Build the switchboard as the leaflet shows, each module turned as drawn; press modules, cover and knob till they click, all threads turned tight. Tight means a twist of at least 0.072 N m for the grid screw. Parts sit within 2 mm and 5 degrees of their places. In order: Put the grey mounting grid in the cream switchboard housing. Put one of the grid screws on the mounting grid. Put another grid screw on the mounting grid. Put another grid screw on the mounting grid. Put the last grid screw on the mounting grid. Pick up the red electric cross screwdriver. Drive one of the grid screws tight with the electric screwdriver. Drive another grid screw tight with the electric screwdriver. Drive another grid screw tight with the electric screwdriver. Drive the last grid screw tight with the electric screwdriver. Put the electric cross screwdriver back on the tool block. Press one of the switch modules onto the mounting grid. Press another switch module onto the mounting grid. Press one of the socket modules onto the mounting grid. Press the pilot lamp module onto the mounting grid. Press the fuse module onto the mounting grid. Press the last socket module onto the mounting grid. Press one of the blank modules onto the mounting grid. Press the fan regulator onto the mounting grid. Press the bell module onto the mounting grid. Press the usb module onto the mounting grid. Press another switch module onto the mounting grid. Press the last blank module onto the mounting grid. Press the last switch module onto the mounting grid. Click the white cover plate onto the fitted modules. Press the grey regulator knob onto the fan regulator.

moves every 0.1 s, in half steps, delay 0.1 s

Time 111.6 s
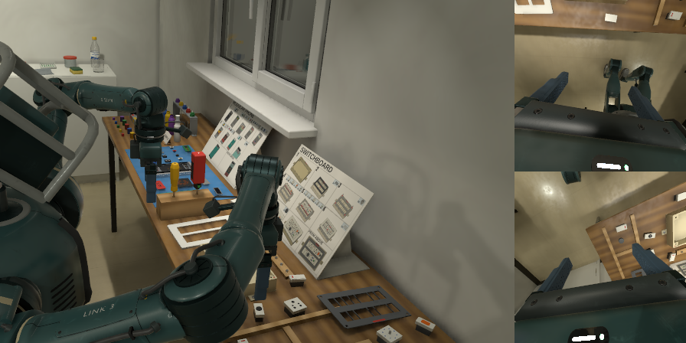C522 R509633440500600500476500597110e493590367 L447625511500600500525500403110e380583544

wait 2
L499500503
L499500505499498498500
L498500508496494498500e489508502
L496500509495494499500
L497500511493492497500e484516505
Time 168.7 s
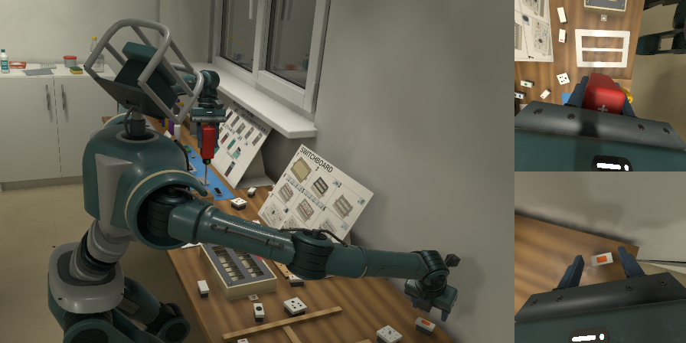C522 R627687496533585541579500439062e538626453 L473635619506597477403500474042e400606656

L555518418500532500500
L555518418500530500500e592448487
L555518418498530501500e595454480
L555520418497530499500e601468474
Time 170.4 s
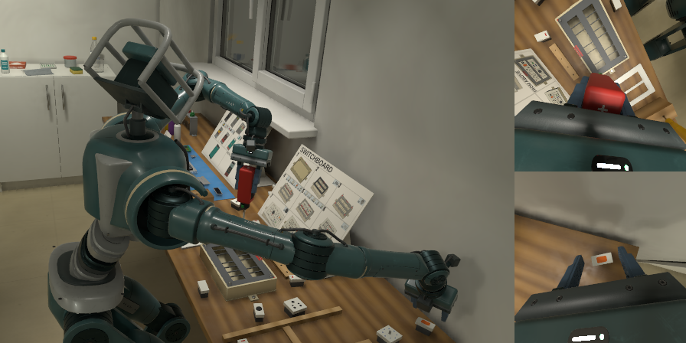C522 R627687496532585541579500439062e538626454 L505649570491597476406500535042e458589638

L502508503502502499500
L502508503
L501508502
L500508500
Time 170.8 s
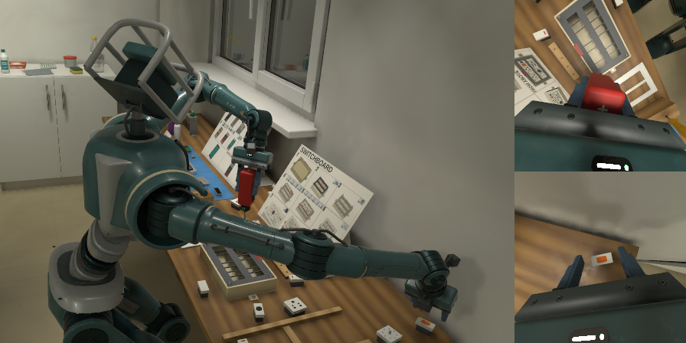C522 R627687496532585541579500439062e538626454 L506651571491597476407500536042e458590638

L500510500
L500510500
L500510500
L500512500
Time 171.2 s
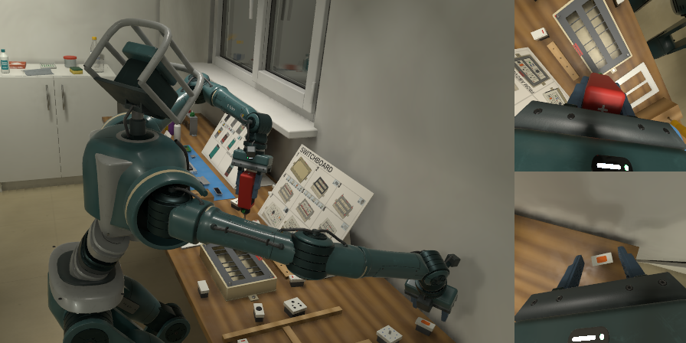C522 R627687496532585541579500439062e538626454 L506653571491597476407500536042e459591638

L501516502
L501518502
hold
hold
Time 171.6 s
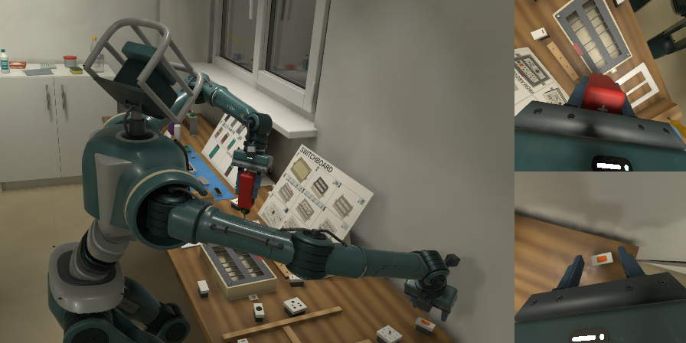C522 R627687496533585541579500439062e538626454 L506653571491597476406500535042e459591638

hold
hold
L500518500
hold
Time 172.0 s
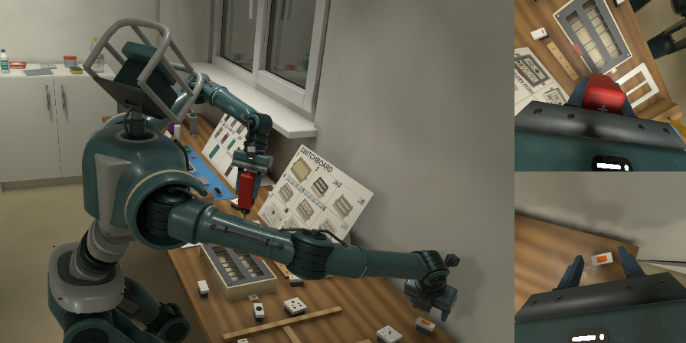C522 R627687496533585541579500439062e538626454 L506653571491597476406500535042e459591638

hold
hold
L498518501
hold
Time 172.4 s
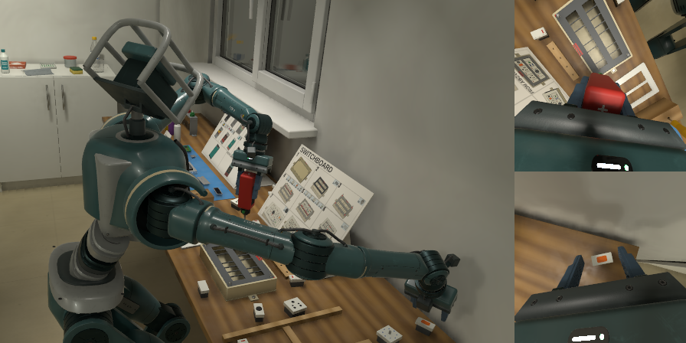C522 R627687496533585541579500439062e538626454 L506653571491597476406500535042e459591638

hold
hold
hold
hold
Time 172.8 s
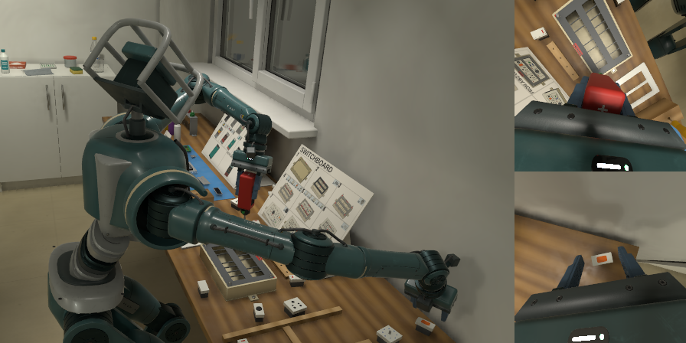C522 R627687496533585541579500439062e538626454 L506654571491597476406500535042e459591638

L501518502
hold
hold
hold
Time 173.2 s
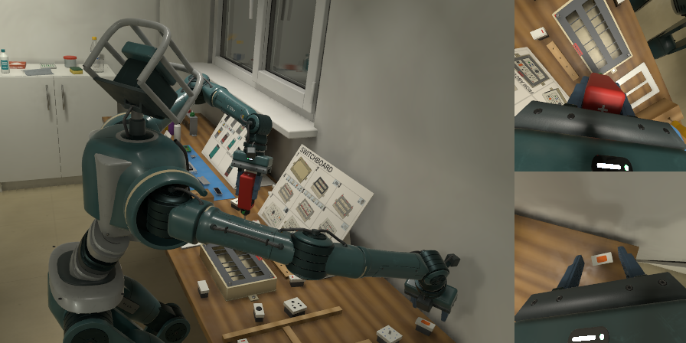C522 R627687496533585541579500439062e538626454 L506654571491597476406500535042e459591638

hold
hold
hold
hold
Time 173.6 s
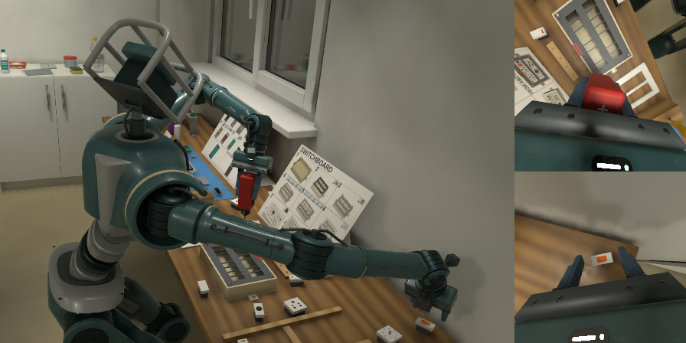C522 R627687496533585541579500439062e538626454 L506654571491597476406500535042e459591638

L500516500
hold
hold
hold
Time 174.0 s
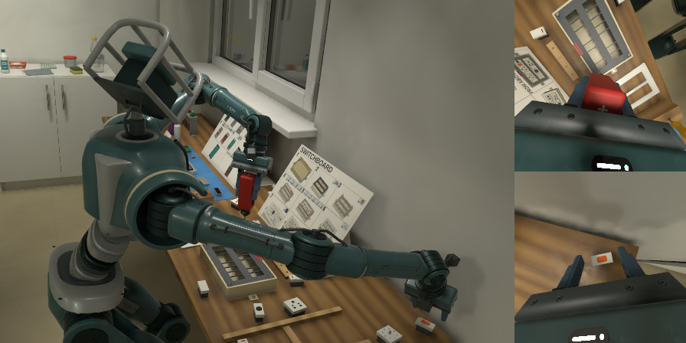C522 R627687496533585541579500439062e538626454 L506654571491597476406500535042e459591638

hold
hold
hold
hold
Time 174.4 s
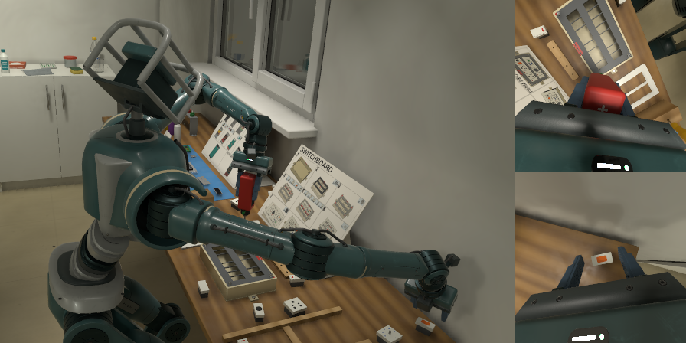C522 R627687496533585541579500439062e538626454 L506654571491597476406500533042e459591638

hold
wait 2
L498504501499500498500
L498492501499496498500
L495480499
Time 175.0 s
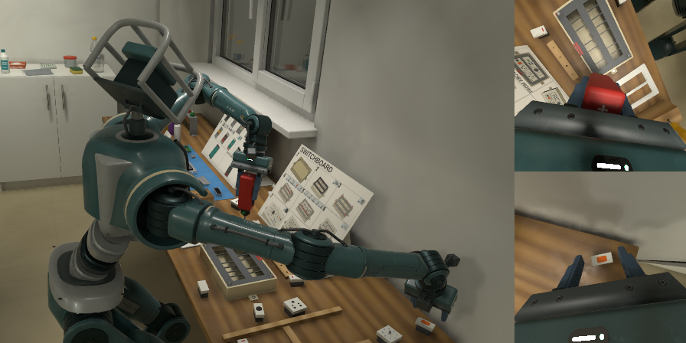C522 R627687496533585541579500439062e538626454 L506654571491597476406500533042e459591639

L487468494
L477474488
L467486485
L449494477501502502500
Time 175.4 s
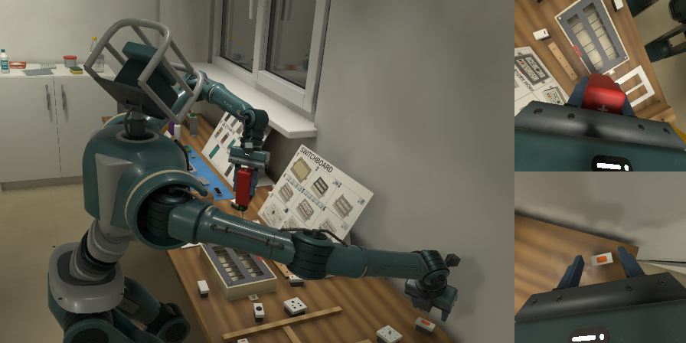C522 R627687496532585541579500439062e538626454 L503650570492597476405501532042e457589639

L433498470
L422498463498504501500
L416498462498504501500
L430500470
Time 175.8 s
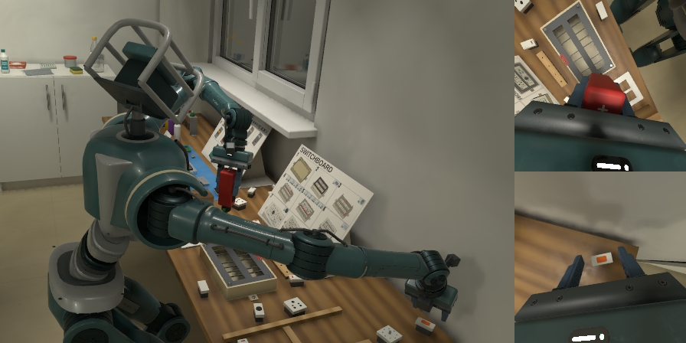C522 R627687496532585541579500439062e538626454 L486649562491597476406500534042e452585640

L453500479
L478498490
L493498497
L500498500500502500500
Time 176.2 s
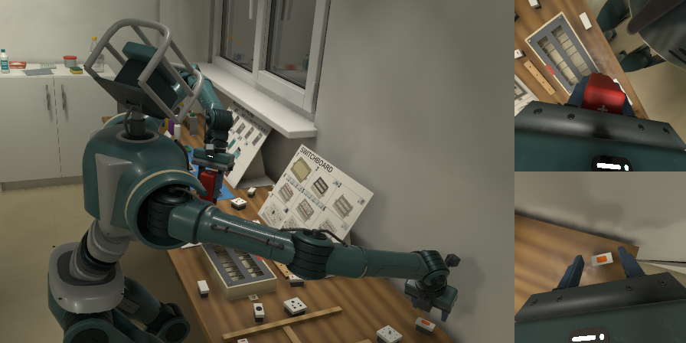C522 R627687496532585541579500439062e538626454 L478649558491597476406500534042e451583639

Le498494497
hold
hold
L502508499
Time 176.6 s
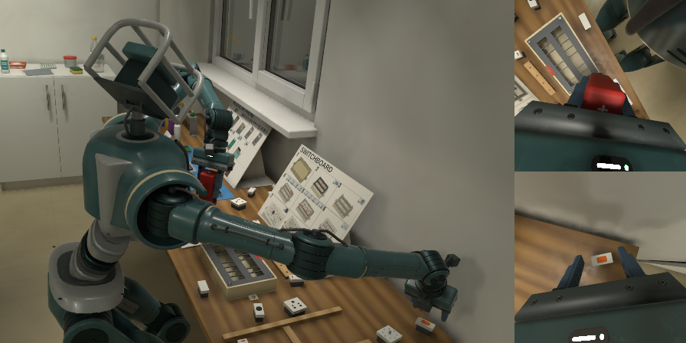C522 R627687496532585541579500439062e538626454 L478649558491597476406500535042e451583639

L502516499
L502516499
L500510500
L500510500
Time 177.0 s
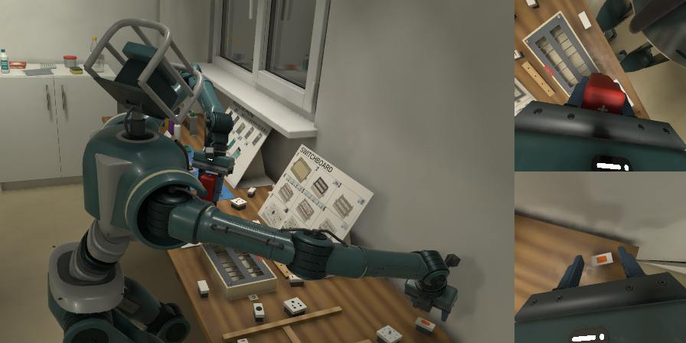C522 R627687496532585541579500439062e538626454 L478652558491597476406500535042e453584639

L500510500
L500510500
L500516500
hold
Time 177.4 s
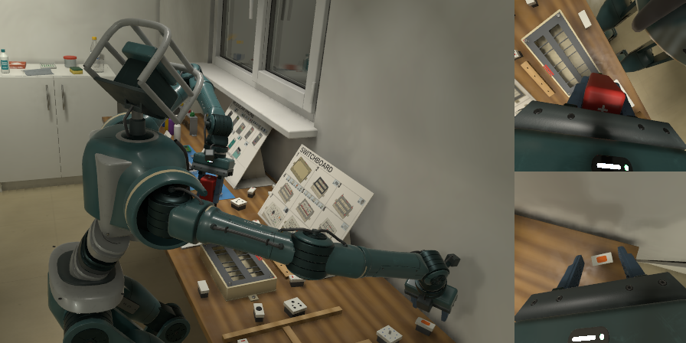C522 R627687496533585541579500439062e538626454 L478653558491597476406500535042e453584638

hold
hold
L500516500
hold
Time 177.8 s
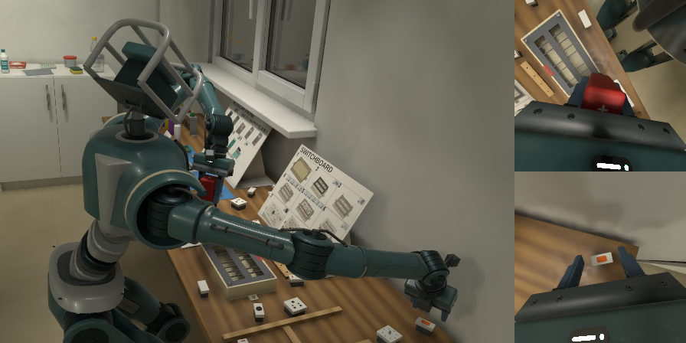C522 R627687496533585541579500439062e538626454 L478653558491597476406500535042e453584638

hold
L498516501
hold
hold
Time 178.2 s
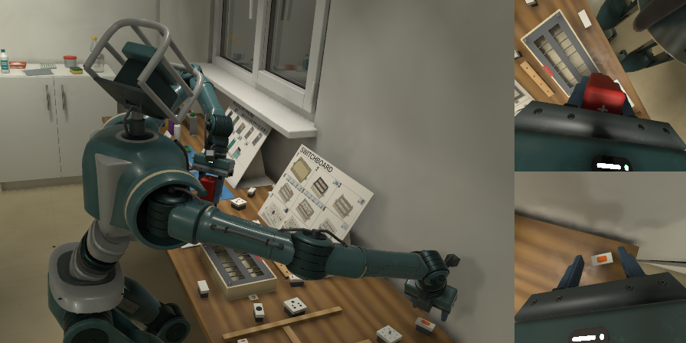C522 R627687496533585541579500439062e538626454 L478653558491597476406500535042e453584638

L500516500
hold
hold
hold
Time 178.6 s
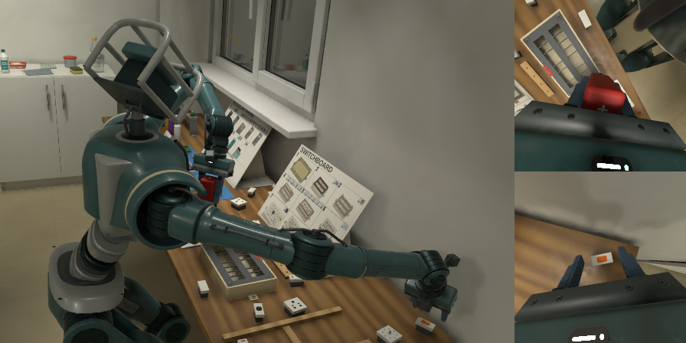C522 R627687496533585541579500439062e538626454 L478653558491597476406500535042e453584638

hold
L498516501
hold
hold
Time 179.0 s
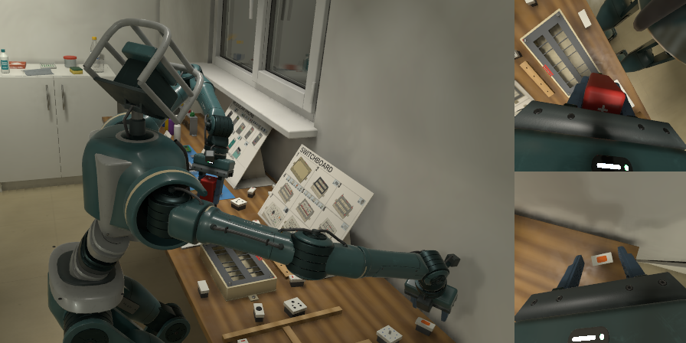C522 R627687496533585541579500439062e538626454 L478654558491597476406500535042e453584638

hold
hold
hold
L500514500
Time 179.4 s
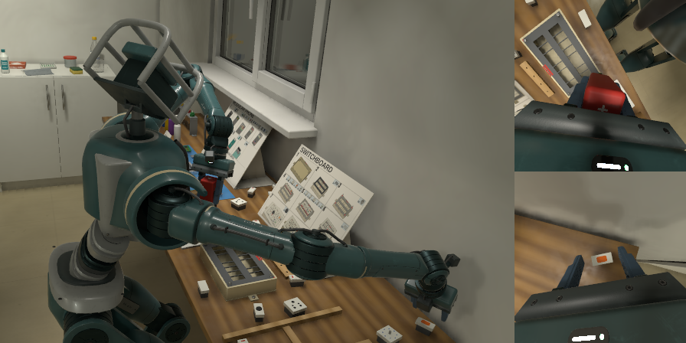C522 R627687496533585541579500439062e538626454 L478654558491597476406500535042e453584639

L500514500
hold
L500514500
hold
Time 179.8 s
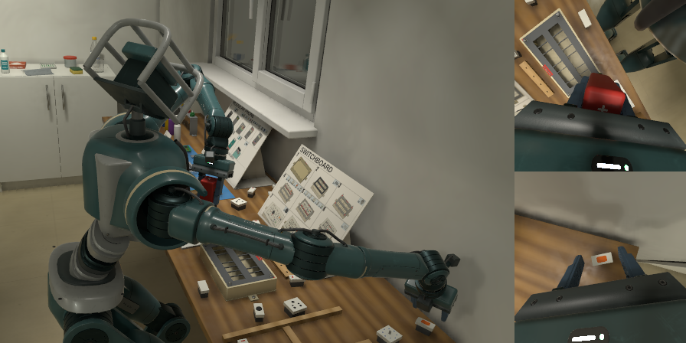C522 R627687496533585541579500439062e538626454 L478654558491597476406500535042e454584638

hold
L498514501
hold
hold
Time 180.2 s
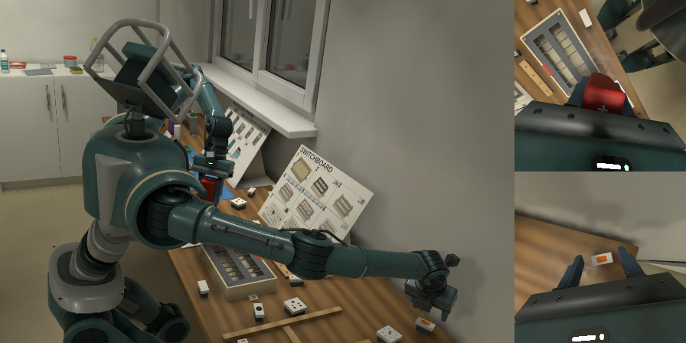C522 R627687496533585541579500439062e538626454 L478654558491597476406500533042e453584638

hold
hold
L498502501498500501500
L500492500500496500500
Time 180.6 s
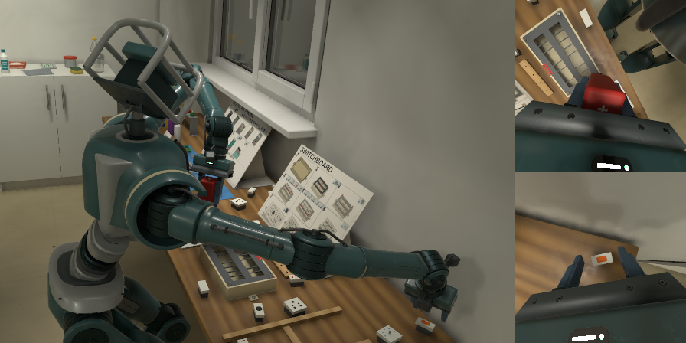C522 R627687496533585541579500439062e538626454 L478654558491597476406500533042e453584638

L501478495
L504468488
L511476479
L516486469
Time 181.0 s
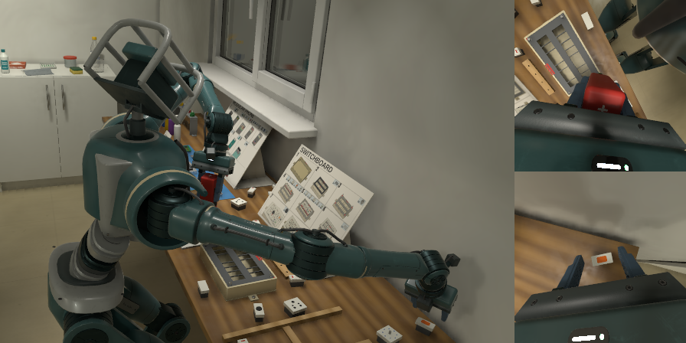C522 R627687496533585541579500439062e538626454 L479650557492597476405500531042e453582638

L523494456
L528496441499502498500
L534498428
L539500418500502500500
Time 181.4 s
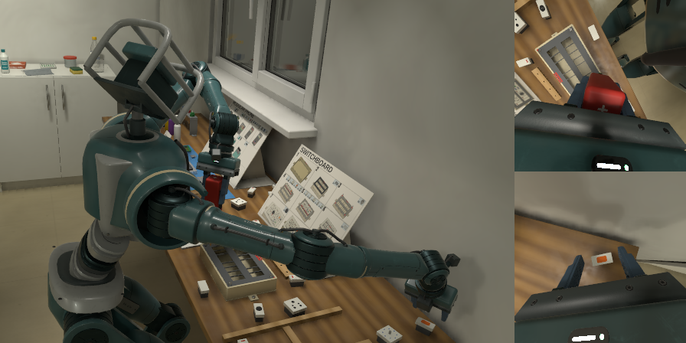C522 R627687496533585541579500439062e538626454 L483649547492597476405500532042e461580629

L541500412
L541498410499502498500
L541498412499502498500
L539498418499502498500
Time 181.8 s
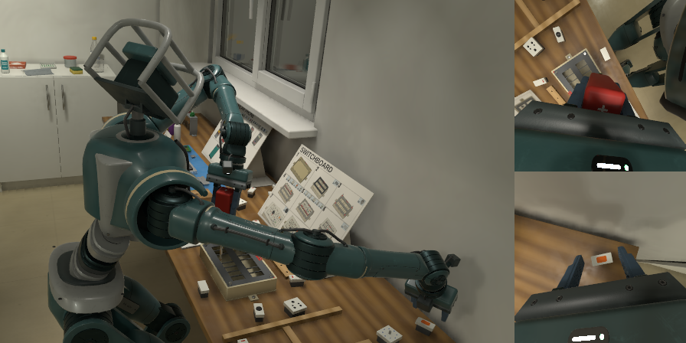C522 R627687496532585541579500439062e538626454 L492649528491597476406500534042e474579611

L531500435
L521498457498502501500
L511498479
hold
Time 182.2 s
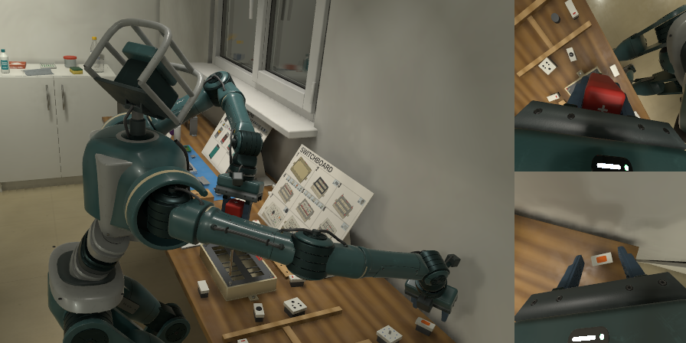C522 R627687496533585541579500439062e538626454 L498649513490597476406500535042e480580597

hold
hold
L499506498501500497500
L498514497
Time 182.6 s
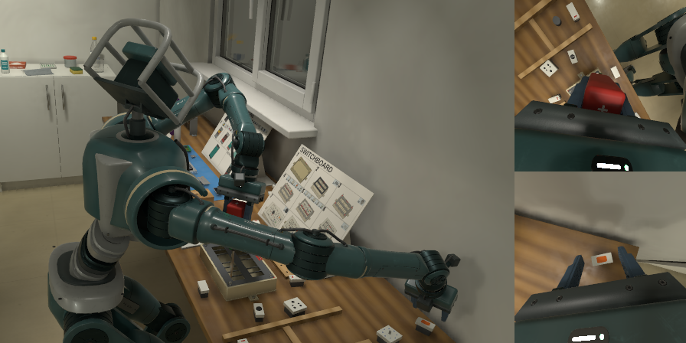C522 R627687496532585541579500439062e538626454 L499649512490596475406500535042e481581596

L498516497
L497512499
L498510501
L500510500
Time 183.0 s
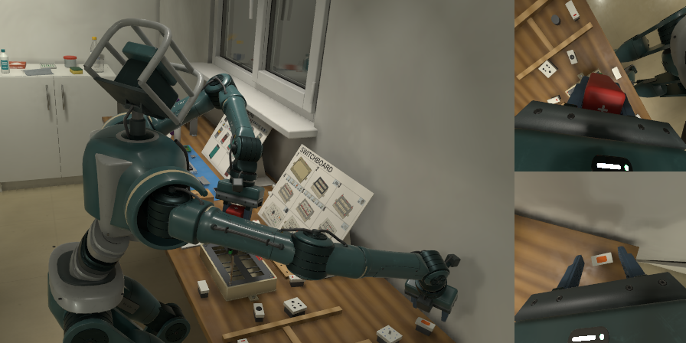C522 R627687496532585541579500439062e538626454 L499652512491597476406500535042e481581595

L503512501
L503516501
L500516500502500499500
L500518500
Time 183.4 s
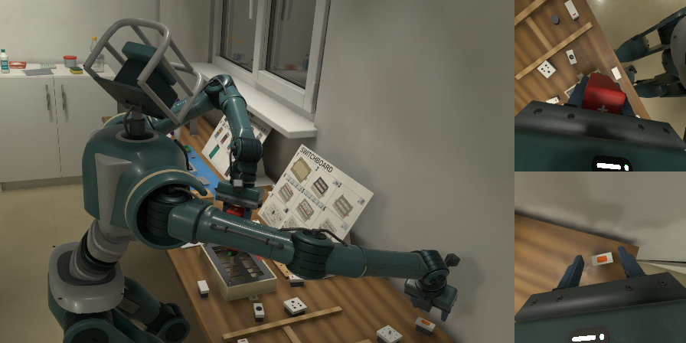C522 R627687496533585541579500439062e538626454 L499653512491597476406500535042e482582595

hold
hold
hold
hold
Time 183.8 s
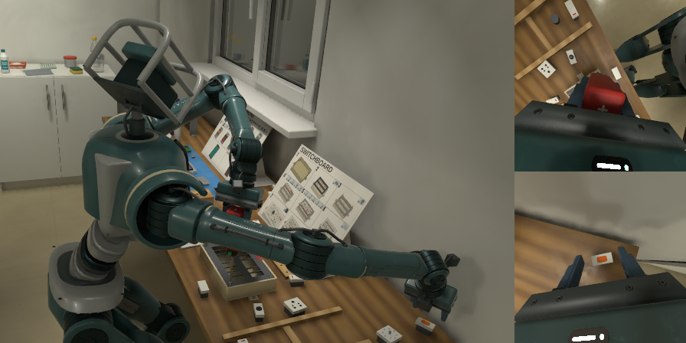C522 R627687496533585541579500439062e538626454 L498653512491597476406500535042e482582595

hold
hold
hold
hold
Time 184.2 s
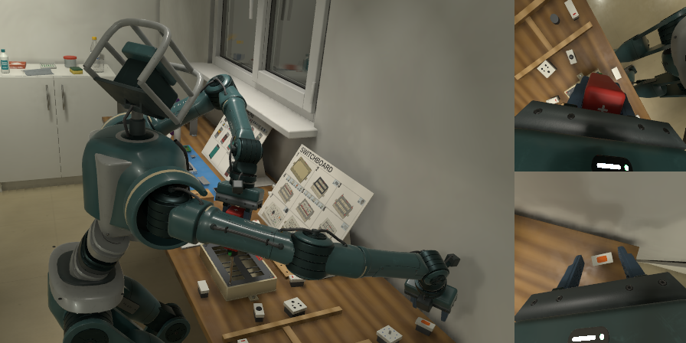C522 R627687496533585541579500439062e538626454 L498653512491597476406500535042e482582595

L501516502
hold
L501516502
hold
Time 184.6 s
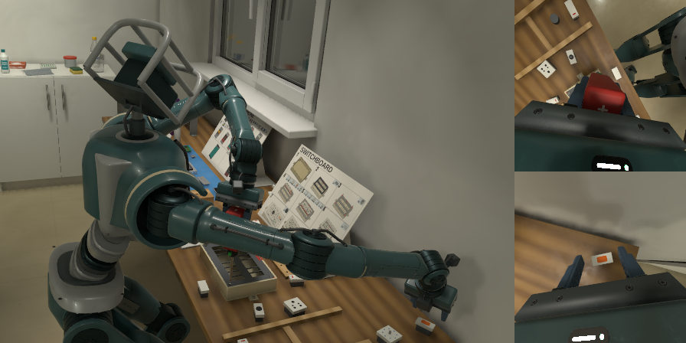C522 R627687496533585541579500439062e538626454 L498653512491597476406500535042e482582595

L501516502
hold
L501516502
hold
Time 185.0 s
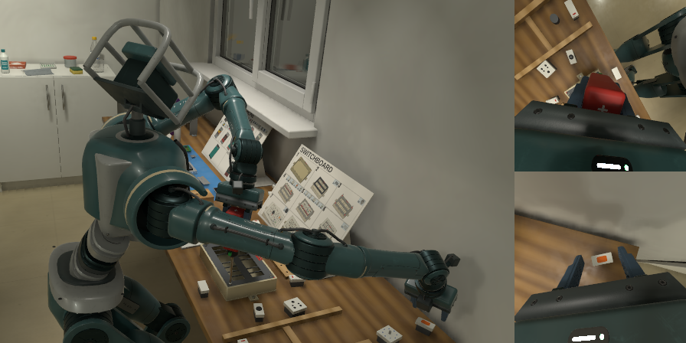C522 R627687496533585541579500439062e538626454 L498653512491597476406500535042e482582595

hold
L501516502
hold
hold
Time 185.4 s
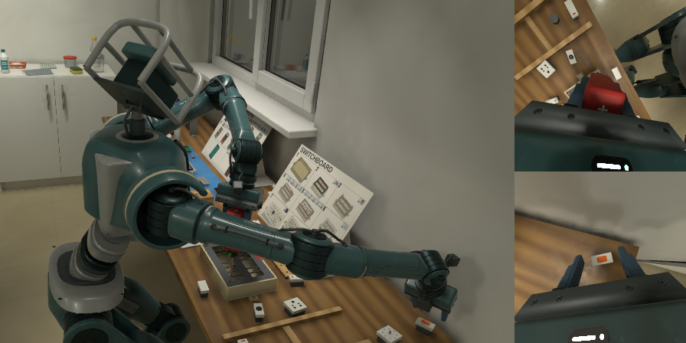C522 R627687496533585541579500439062e538626454 L499654512491597476406500535042e482582595

hold
hold
L501514502
hold
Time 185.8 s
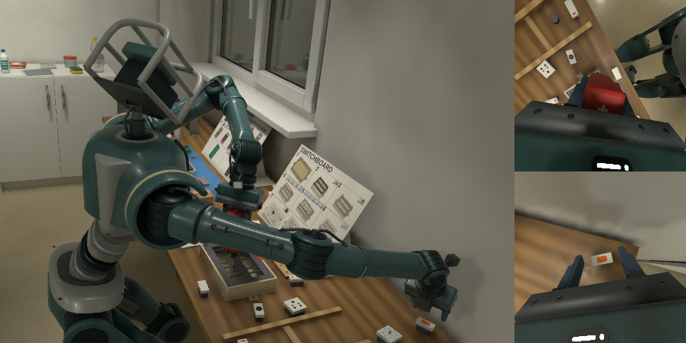C522 R627687496533585541579500439062e538626454 L499654512491597476406500535042e482582595

hold
hold
hold
hold
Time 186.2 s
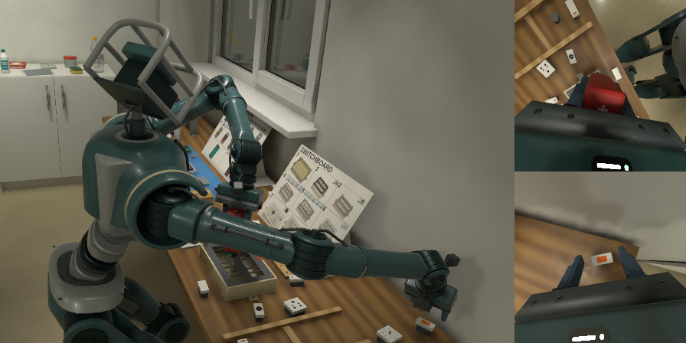C522 R627687496533585541579500439062e538626454 L499654512491597476406500534042e482582595

hold
hold
hold
hold
L501504502501500497500
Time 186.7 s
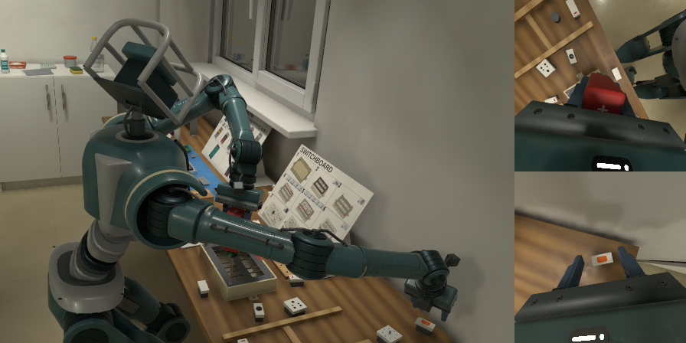C522 R627687496533585541579500439062e538626454 L499654512491597476406500533042e482582595

L501492502501496497500
L507478503
L513468506
L522476510500500500500
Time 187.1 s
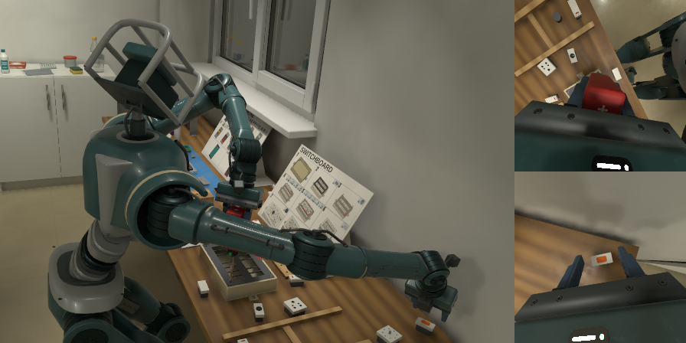C522 R627687496532585541579500439062e538626454 L499652512493597476405501531042e481581595

L533486515
L549494524498502501500
L562498530500504500500
L577500535500504500500
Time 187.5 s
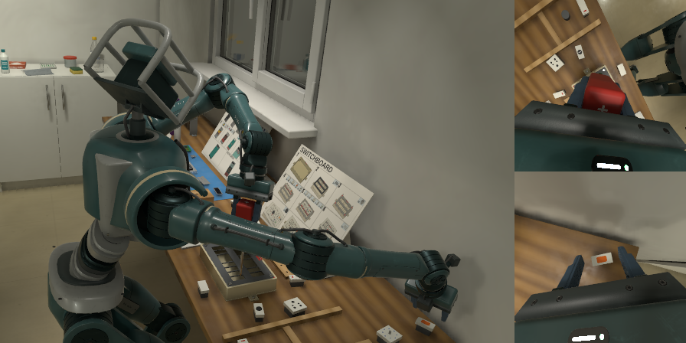C522 R627687496533585541579500439062e538626453 L509649516492597475405500532042e482584598

L583500537500504500500
L568500531
L546500522500502500500
L522498510
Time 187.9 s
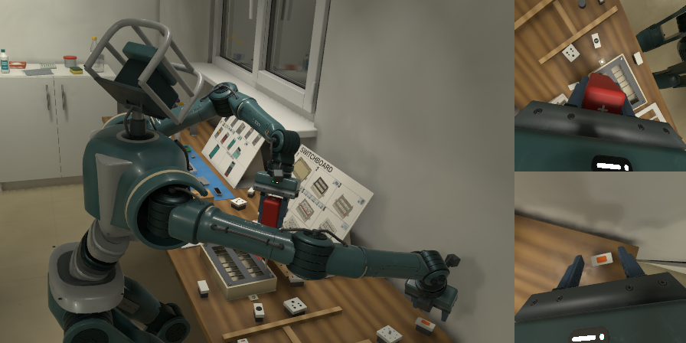C522 R627687496532585541579500439062e538626453 L523649523491597476406500534042e484588598

hold
hold
hold
hold
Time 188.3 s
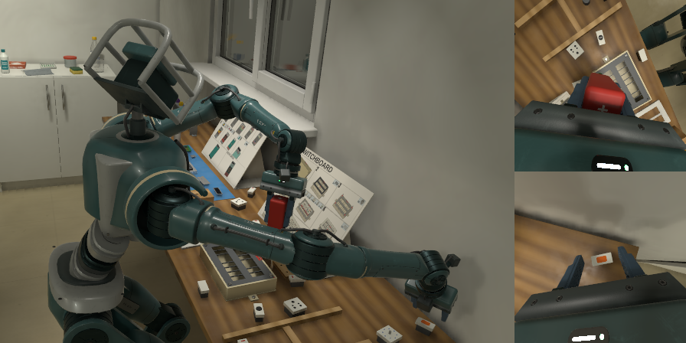C522 R627687496533585541579500439062e538626454 L526649525491597476406500535042e485589597

L500506500
L500514500
L500516500
L500512500
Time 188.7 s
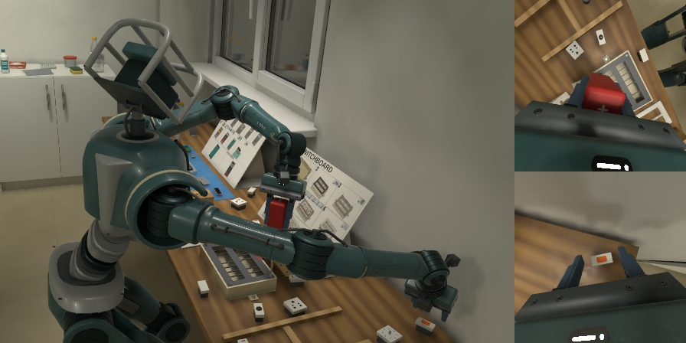C522 R627687496532585541579500439062e538626454 L526651524491597476406500535042e485590597

L500510500
L500510500
L499510498
L500516500
